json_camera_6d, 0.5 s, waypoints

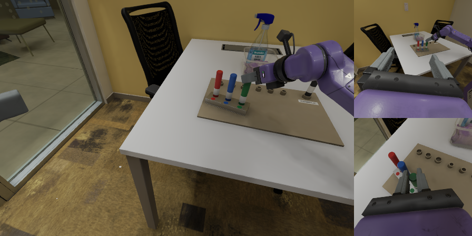R 244 -136 577, -32 -5 94, 92 -26 30, 22. L -227 -44 210, 62 -45 65, 76 55 -34, 94. Base. Camera 1126, 0 -76 -65
{"right": {"position": [0.244, -0.136, 0.577], "rotation": [-0.226, -0.965, -0.130, 0.918, -0.255, 0.302], "gripper": 0.022}, "left": {"position": [-0.227, -0.044, 0.210], "rotation": [0.207, -0.703, -0.680, 0.761, 0.553, -0.340], "gripper": 0.094}, "base": [0.000, 0.000, 0.000]}

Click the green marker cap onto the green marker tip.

{"right": {"position": [0.244, -0.133, 0.579], "rotation": [-0.226, -0.965, -0.133, 0.918, -0.257, 0.301], "gripper": 0.050}, "left": {"position": [-0.227, -0.044, 0.210], "rotation": [0.207, -0.703, -0.680, 0.761, 0.553, -0.340], "gripper": 0.094}, "base": [0.000, 0.000, 0.000]}
